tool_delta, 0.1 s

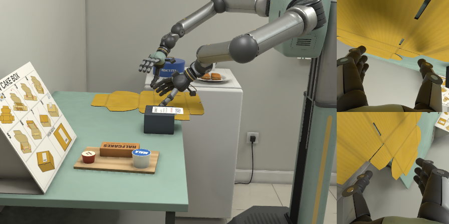R -76 485 2125, -38 66 -65, -31 -75 -58, 99, tips 0 -58 145, 23 59 147, 0 59 147, -23 59 147. L -14 508 1841, -76 65 5, 12 21 -97, 119, tips 0 69 145, 23 -67 146, 0 -67 146, -23 -67 147. Base. Camera 559, 1 30 95, 100 -4 0

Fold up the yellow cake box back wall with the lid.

R489506504494500497495t500501500i500497500m500497500r500497500 L534483467497499502501t500500500i500500500m500500500r500500500 B500500500
